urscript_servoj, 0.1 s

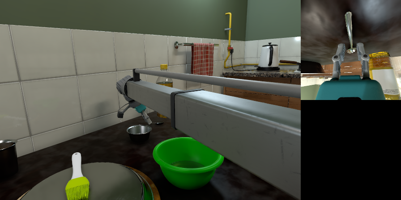R joints 67 301 317 -27 -91 93, 405 -1038 789, -43 -16 -89, 35 -94 0, 24. Torso joints 463. Camera 393 -200 1076, -1 -98 -22, -100 2 -5
servoj([1.1607, 0.301, 0.317, -0.4717, -1.5964, 1.6186])
rq_move(168)
set_torso([0.463])

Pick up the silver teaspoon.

servoj([1.1607, 0.301, 0.317, -0.4728, -1.5964, 1.6187])
set_torso([0.457])
